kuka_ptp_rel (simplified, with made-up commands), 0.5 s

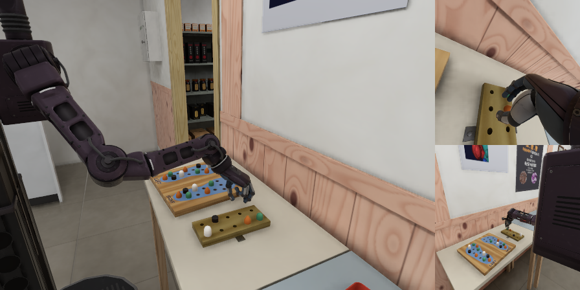R joints 19 37 -6 79 14 -68 42, 519 -426 79, 0 0 -100, 76 -65 -1, 26, tips 13 20 104, 20 59 105, 5 59 105, -8 34 56, -18 33 50. Torso joints 787. Camera 100 -945 491, 52 79 -33, 83 -55 -2

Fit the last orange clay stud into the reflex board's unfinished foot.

PTP_REL {A1 1.30, A2 1.17, A3 1.99, A4 -6.43, A5 -0.51, A6 2.93, A7 0.38}
